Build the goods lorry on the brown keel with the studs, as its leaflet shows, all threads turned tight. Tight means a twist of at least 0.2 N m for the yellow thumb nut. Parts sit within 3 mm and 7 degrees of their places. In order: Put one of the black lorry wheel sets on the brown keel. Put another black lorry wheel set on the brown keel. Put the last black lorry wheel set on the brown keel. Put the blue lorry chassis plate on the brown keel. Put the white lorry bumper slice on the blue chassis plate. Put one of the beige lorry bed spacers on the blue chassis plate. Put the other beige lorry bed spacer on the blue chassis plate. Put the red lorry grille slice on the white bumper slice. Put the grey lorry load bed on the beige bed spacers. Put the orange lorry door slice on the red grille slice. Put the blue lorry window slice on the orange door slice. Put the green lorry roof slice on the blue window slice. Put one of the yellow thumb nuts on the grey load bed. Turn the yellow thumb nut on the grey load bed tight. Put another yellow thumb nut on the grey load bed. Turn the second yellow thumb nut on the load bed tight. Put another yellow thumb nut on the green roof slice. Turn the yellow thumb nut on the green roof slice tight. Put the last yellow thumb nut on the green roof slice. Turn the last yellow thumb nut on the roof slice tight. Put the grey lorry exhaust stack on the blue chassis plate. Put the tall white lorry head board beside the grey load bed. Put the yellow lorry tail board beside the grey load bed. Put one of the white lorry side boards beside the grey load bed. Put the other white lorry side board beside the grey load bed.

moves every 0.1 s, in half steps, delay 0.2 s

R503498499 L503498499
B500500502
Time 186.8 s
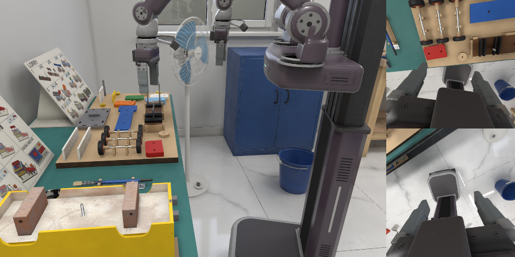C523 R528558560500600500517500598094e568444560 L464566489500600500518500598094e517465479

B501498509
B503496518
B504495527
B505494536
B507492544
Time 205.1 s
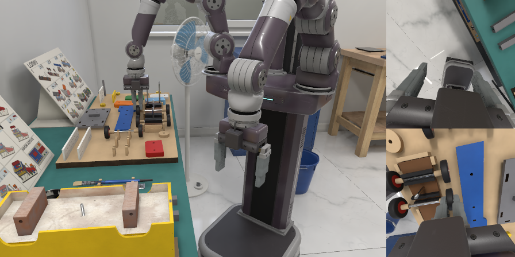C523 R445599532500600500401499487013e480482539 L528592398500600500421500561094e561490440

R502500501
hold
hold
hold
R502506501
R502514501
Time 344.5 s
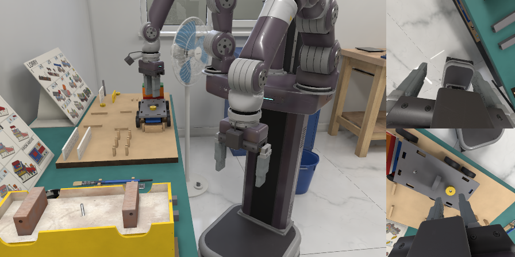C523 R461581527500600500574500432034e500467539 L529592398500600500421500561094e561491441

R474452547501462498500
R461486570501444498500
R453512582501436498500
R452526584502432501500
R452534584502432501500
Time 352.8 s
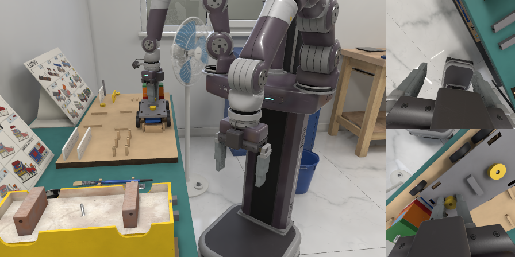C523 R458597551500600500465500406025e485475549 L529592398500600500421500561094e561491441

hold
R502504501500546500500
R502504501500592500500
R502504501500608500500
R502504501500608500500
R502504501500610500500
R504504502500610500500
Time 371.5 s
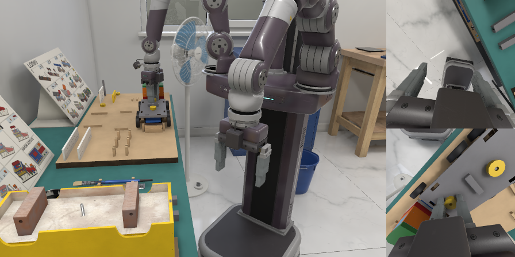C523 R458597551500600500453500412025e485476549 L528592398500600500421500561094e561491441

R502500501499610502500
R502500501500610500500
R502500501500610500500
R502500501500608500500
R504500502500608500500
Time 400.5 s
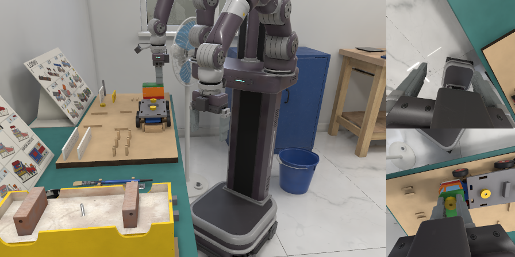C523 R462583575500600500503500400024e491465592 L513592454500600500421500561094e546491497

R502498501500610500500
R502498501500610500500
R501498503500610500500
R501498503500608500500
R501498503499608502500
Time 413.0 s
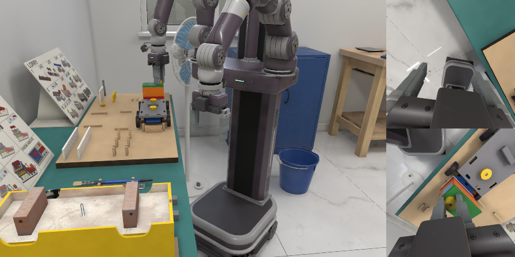C523 R462584575500600500446500416023e491465592 L513592454500600500421500561094e546491497

R502498501500610500500
R502498501500608500500
R502498501499608502500
R504498502499610502500
R504498502498610499500
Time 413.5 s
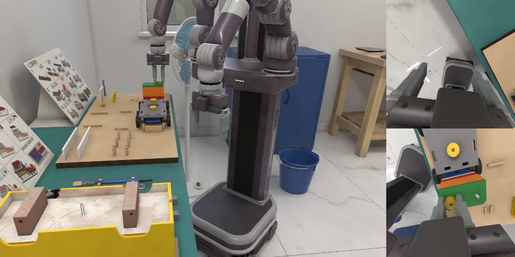C523 R462584575500600500400500502023e490465592 L513592454500600500421500561094e546491497

R502498501498608499500
R502498501500610500500
R504498502500610500500
R504498502500608500500
R504498502500610500500
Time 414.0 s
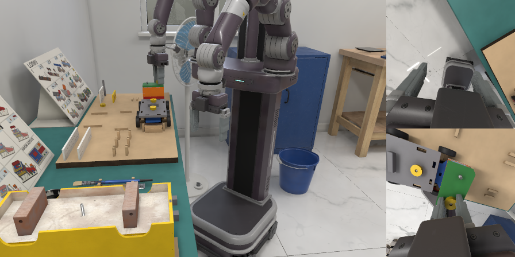C523 R462584575500600500451500587023e490465592 L513592454500600500421500561094e546491497

R504498500500610500500
R504498500500610500500
R504498500500608500500
R504498500500608500500
R503498499500610500500
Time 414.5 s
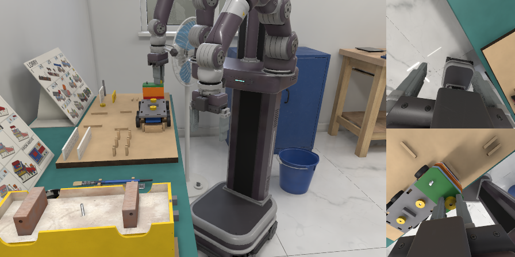C523 R462584575500600500549500587023e491465592 L513592454500600500421500561094e546491497

R503498499500610500500
R503498499500608500500
R503498499500608500500
R503498499500610500500
R503498499500610500500
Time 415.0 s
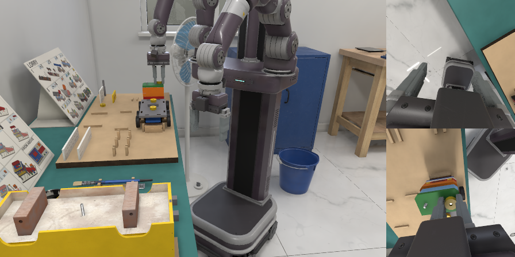C523 R462584575500600500600500504023e490465592 L513592454500600500421500561094e546491497

R503498499498602499500
R503498499498564499500
hold
hold
hold
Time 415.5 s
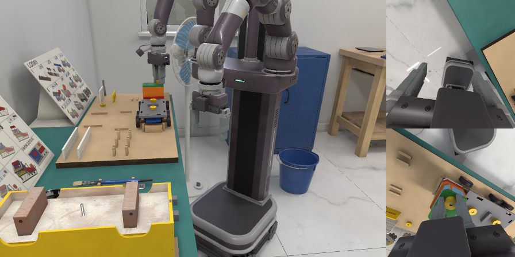C523 R462584575500600500573500431023e491465592 L513592454500600500421500561094e546491497

R503498499500454500510
R503498499500410500500
R502498501500392500500
R502498501500390500500
R502500501500392500500
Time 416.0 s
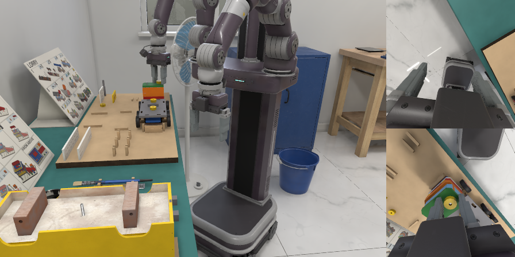C523 R462584575500600500597500478033e491465592 L513592454500600500421500561094e546491497

R501500503500392500500
R501498503500392500500
R502498501500392500500
R502498501500390500500
R502498501500390500500
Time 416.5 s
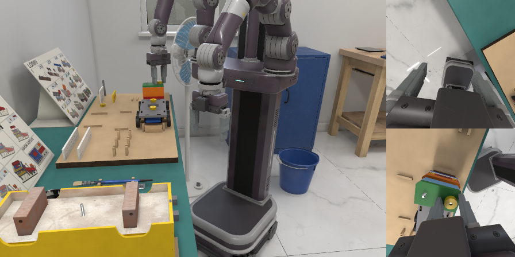C523 R462584575499600500577500564033e491465592 L513592454500600500421500561094e546491497

R502498501500392500500
R502500501500392500500
R501500503502392501500
R501498503502392501500
R502498501500390500500
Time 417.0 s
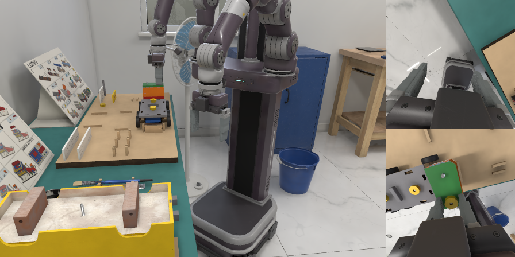C523 R462584575500600500486500599033e491465592 L513592454500600500421500561094e546491497

R502498501500390500500
R501498503502392501500
R501498503502392501500
R502500501500392500500
R502500501500392500500
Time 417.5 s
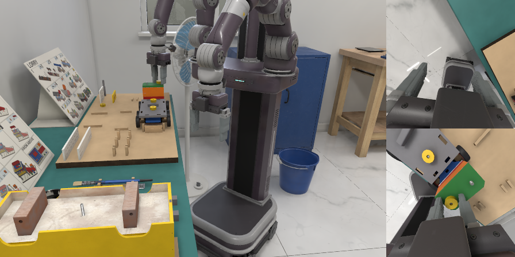C523 R462584575500600500408500540033e491465592 L513592454500600500421500561094e546491497

R502498501500392500500
R502498501500392500500
R501498503500392500500
R501498503499392502500
R500498500499390502500
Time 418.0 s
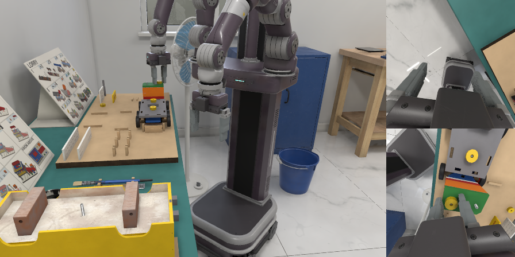C523 R462584575500600500418500443033e490465592 L513592454500600500421500561094e546491497

R502498501500392500500
R502500501500392500500
R502500501500406500483
R501498503500480500500
R501498503499562502500
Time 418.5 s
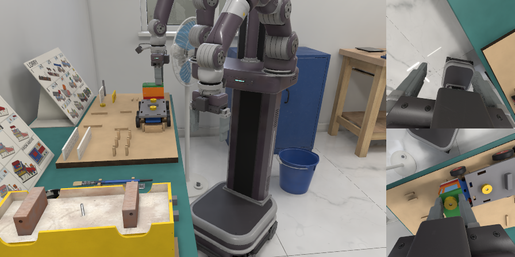C523 R462584575500600500505500400033e490465592 L513592454500600500421500561094e546491497

R502498501499602502500
R502498501500608500500
R502498501500608500500
R502498501500606500490
R502498501498606499500
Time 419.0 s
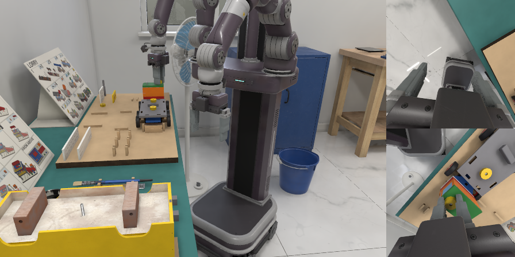C523 R462584575500600500445500416024e491465592 L513592454500600500421500561094e546491497

R502498501498608499500
R502498501500608500500
R502498501500606500500
R502498501500606500500
R504498502500606500500
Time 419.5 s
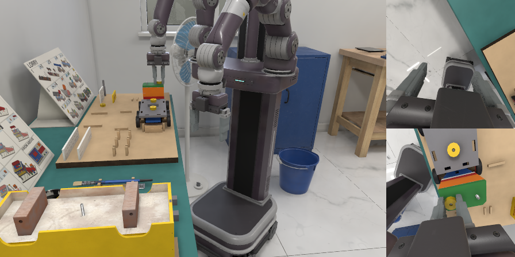C523 R462584575500600500400500502023e490465592 L513592454500600500421500561094e546491497

R504498502500608500500
R504498502499608502500
R504498502497608501500
R504498502498606499500
R504498500500608500500
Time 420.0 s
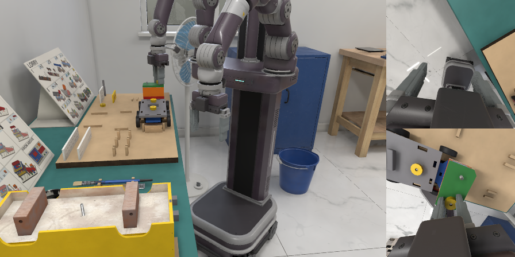C523 R462584575500600500447500585023e491465592 L513592454500600500421500561094e546491497

R504498500500608500500
R504498500498608499500
R503498499498610499500
R503498499498610499500
R503498499498612499500
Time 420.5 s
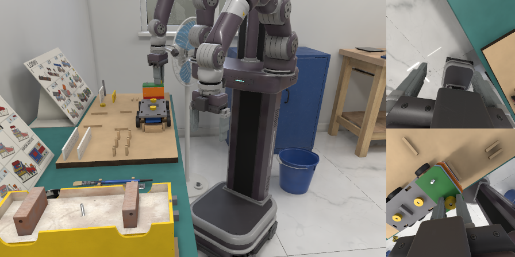C523 R462584575500600500542500591023e491465592 L513592454500600500421500561094e546491497

R502498501500612500490
R501498503500602500500
R501498503500564500500
R504498502499524502500
hold
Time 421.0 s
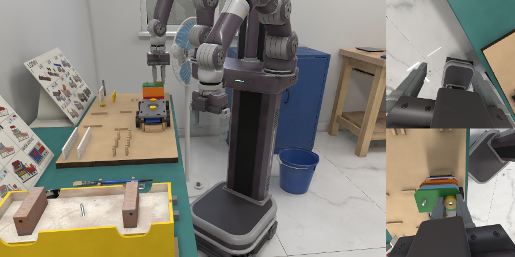C523 R462584575500600500598500520025e490466592 L513592454500600500421500561094e546491497

R502498501500504500500
hold
hold
R504498502500532500500
R504498502500556500500
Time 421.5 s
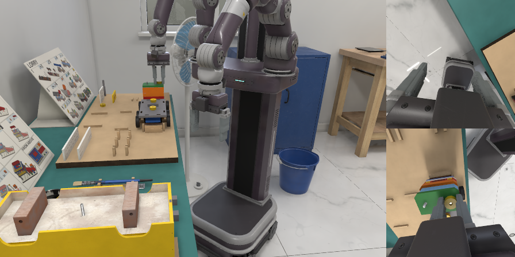C523 R462584575500600500599500515024e490465592 L513592454500600500421500561094e546491497

R503498504500542500500
hold
hold
R504498502500502500510
R504498502500502500509
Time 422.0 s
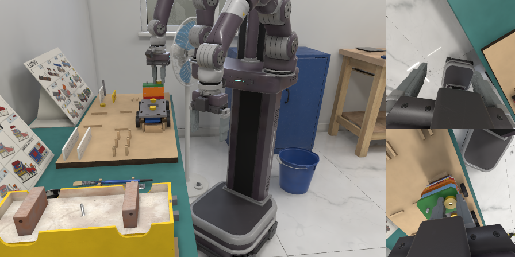C523 R462584575500600500599500489025e491465592 L513592454500600500421500561094e546491497

hold
hold
hold
hold
R501482503
R499464502500498500500
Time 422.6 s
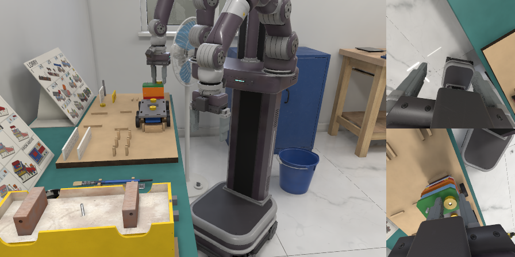C523 R462584575500600500599500488034e491465592 L513592454500600500421500561094e546491497

R483448503500484500500
R466444506500466500504
R446470508500450500500
R432504508500440500500
R423526508502434501500
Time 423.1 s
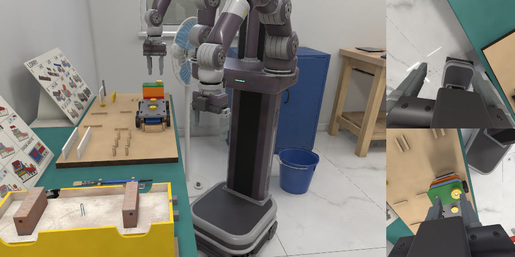C523 R457573576500600500600500505038e496462596 L513592454500600500421500561094e546491497

R422534510502432501500
R426536512501430503500
R426536512499432502500
R426534512499432502500
R426536512501432503500
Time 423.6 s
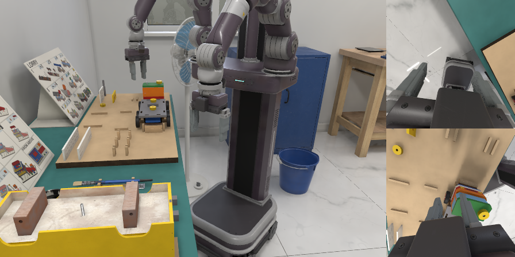C523 R437581578501600500578500562038e479468592 L513592454500600500421500561094e546491497

R427536510501432503500
R425536509501432503500
R425534509499432502500
R427534510499432502500
R427536510500432504500
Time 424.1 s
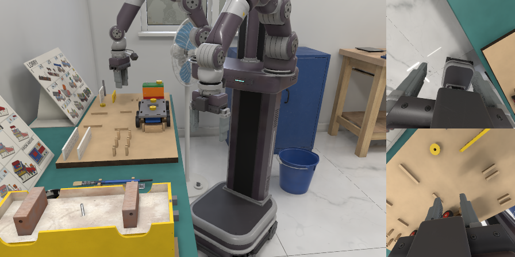C523 R417591581501600500527500596038e461479591 L513592454500600500421500561094e546491497

R427538510500432504500
R430546509501436503500
R438552509501442503500
R460548506499460502500
R480536504499480502500
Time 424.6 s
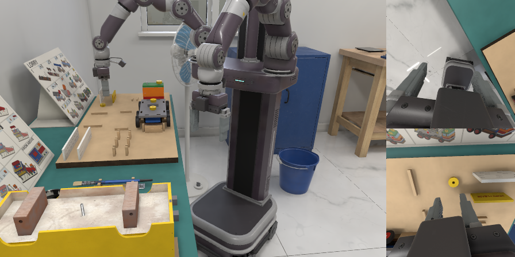C523 R397602583501600500467500594038e447494591 L513592454500600500421500561094e546491497

R495518502
R500504500
hold
hold
hold
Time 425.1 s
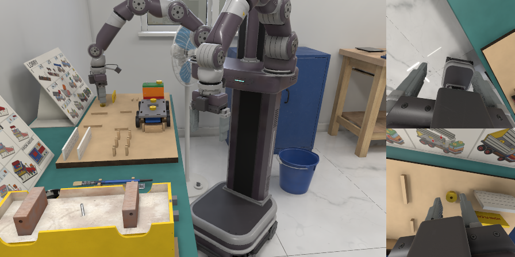C523 R393608584500600500454500589038e442502591 L513592454500600500421500561094e546491497

R502512501
R501526503
R501528503
R502522501
R502512501
hold
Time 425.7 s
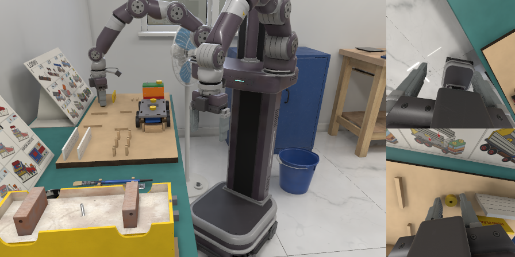C523 R392613584500600500455500589038e440505591 L513592454500600500421500561094e546491497

hold
R504498500500500500478
hold
hold
R502496501
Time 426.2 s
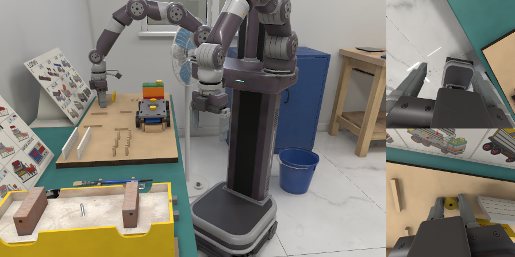C523 R393615584500600500455500589025e440507591 L513592454500600500421500561094e546491497

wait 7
R504482500499498502500
R509464500499492502500
R521450497500472500500
R537446495503452499500
R545450493503440499500
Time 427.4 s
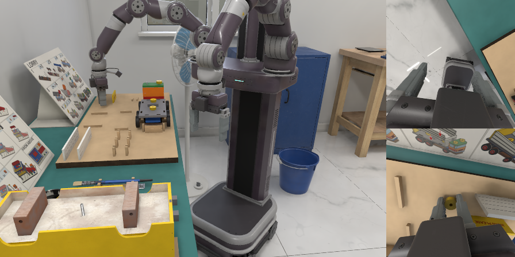C523 R393611584499600500452500588025e441504592 L512592454500600500421500561094e546491497

R548460492501434498500
R548466492501434498500
R550470492501434498500
R550470492500434500500
R550470492498434499500
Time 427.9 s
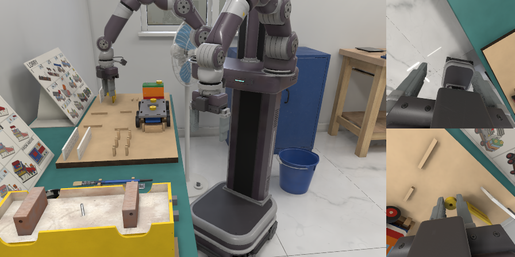C523 R404600582499600500414499551025e450491591 L513592454500600500421500561094e546491497

R550470492501434498500
R548470492501434498500
R548470492501434498500
R548470492500434500500
R550470492500434500500
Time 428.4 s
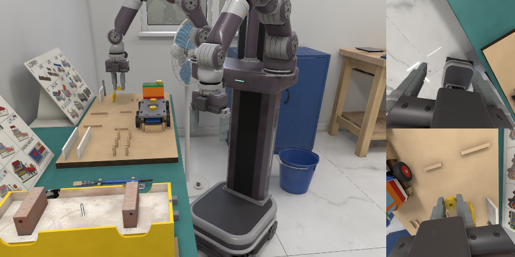C523 R417592580499600500400499491025e460481590 L513592454500600500421500561094e546491497

R550470492501434498500
R547470493501434498500
R545470493501434498500
R547470493500434500500
R548470492498434499500
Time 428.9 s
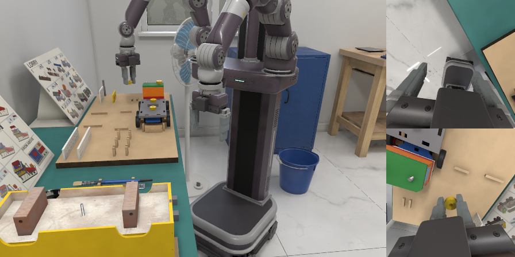C523 R429585577499600500425500434025e471473590 L513592454500600500421500561094e546491497

R548472492499434497500
R547474493501436498500
R547480493500436500500
R545488493500438500500
R533506496500454500500
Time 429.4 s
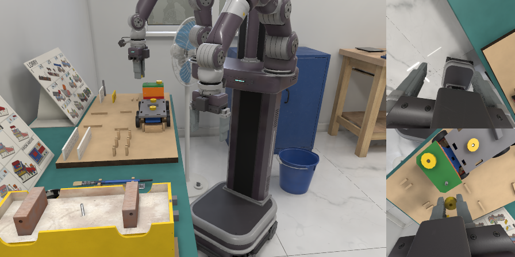C523 R442578575500600500477500403025e483467592 L513592454500600500421500561094e546491497

R519518498499474497500
R507514499499490497500
R502504501
hold
hold
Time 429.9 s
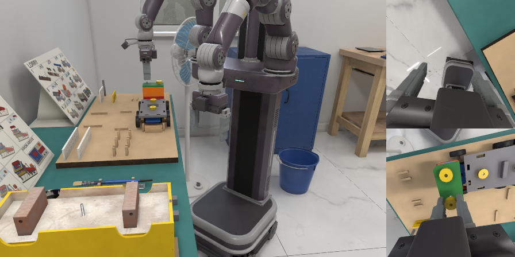C523 R449579573500600500513500401025e486466592 L513592454500600500421500561094e546491497

hold
hold
hold
hold
hold
R500500500
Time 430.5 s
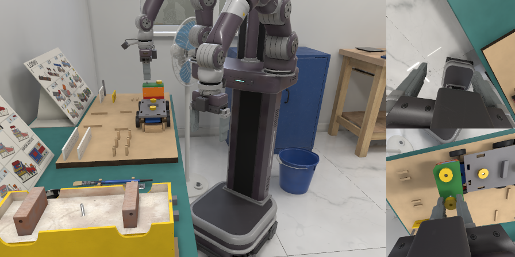C523 R449579574500600500512500401025e486466592 L513592454500600500421500561094e546491497

hold
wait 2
R501504503
R501510503
R502514501
R502514501
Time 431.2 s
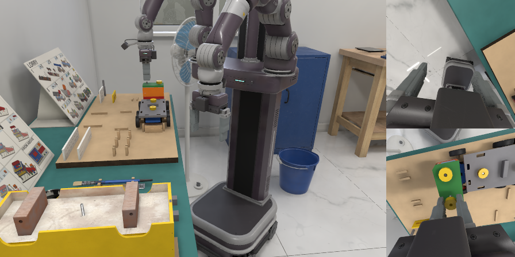C523 R449580574500600500512500401025e486466591 L513592454500600500421500561094e546491497

R502512501
R502510501
hold
hold
hold
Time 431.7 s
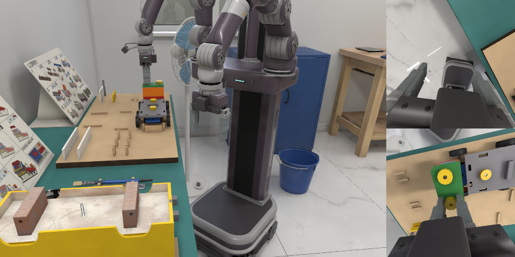C523 R448583573500600500512500401025e483468590 L513592454500600500421500561094e546491497

R502502501499544502500
R502502501499590502500
R502502501500608500500
R501502503498608499500
R503502504498608499500
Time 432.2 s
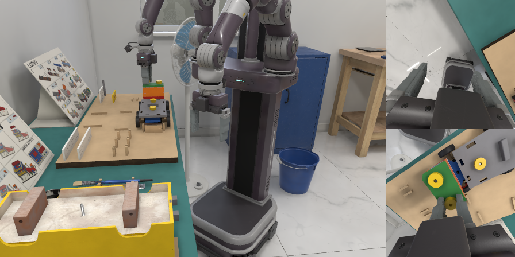C523 R448583573500600500470500404025e483468590 L513592454500600500421500561094e546491497

R503502504500610500500
R503502504500610500500
R503502504498610499500
R503502504500610500500
R505502504500608500500
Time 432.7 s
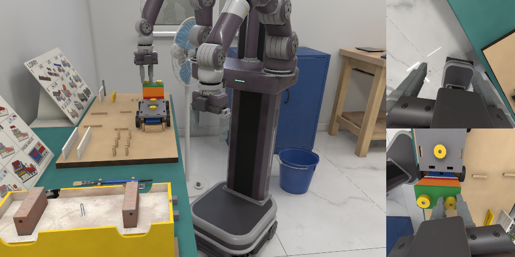C523 R448583573500600500403500474025e483468590 L513592454500600500421500561094e546491497

R505502504500608500500
R505502504500610500500
R505502504498610499500
R505502503498610499500
R505502503500610500500
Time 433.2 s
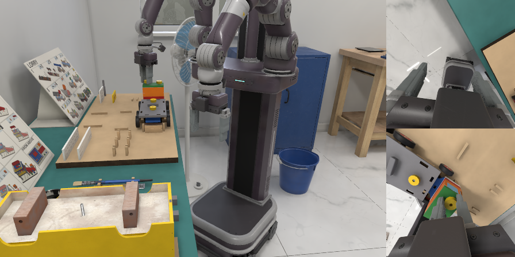C523 R448583573499600500434500575025e483468590 L513592454500600500421500561094e546491497

R505502503499608497500
R505502503499608497500
R505502503498610499500
R506502501498610499500
R506502501498608499500
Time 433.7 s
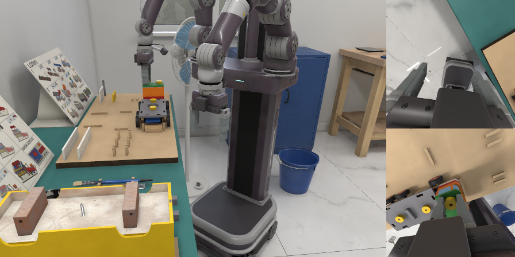C523 R448583574499600500520500598025e483468590 L513592454500600500421500561094e546491497

R506502501498610499500
R506502501498610499500
R504502500498610499500
R504502500498608499500
R504502500498608499500
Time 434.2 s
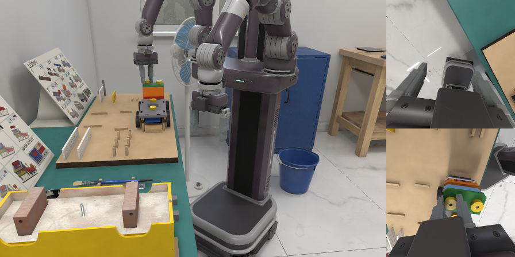C523 R448583574500600500594500535025e483468590 L513592454500600500421500561094e546491497

R504502500498610499500
R504502500500610500500
R503502499500602500500
R503502499498564499500
hold
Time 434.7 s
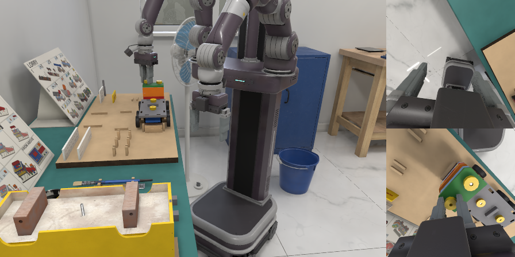C523 R448583574500600500580500440025e483468590 L513592454500600500421500561094e546491497

R502502501500504500500
hold
hold
R503502499500456500510
R503502499500410500508
R502502501500392500500
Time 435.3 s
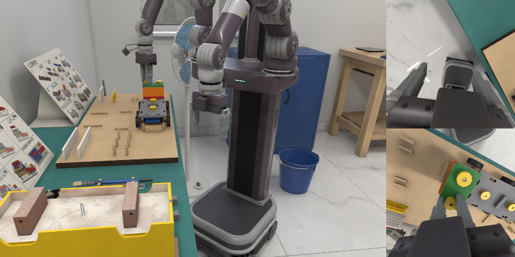C523 R448583574500600500567500426025e483468590 L513592454500600500421500561094e546491497

R502498501500390500500
R504496502500390500500
R504498502500392500500
R501498503500392500500
R499498502500390500500
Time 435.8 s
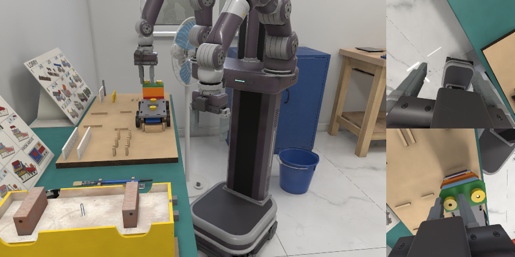C523 R449584573500600501599500511033e483468590 L513592454500600500421500561094e546491497

R500498500500390500500
R502498501500392500500
R504498502500392500500
R502498501500392500500
R502498501500390500500
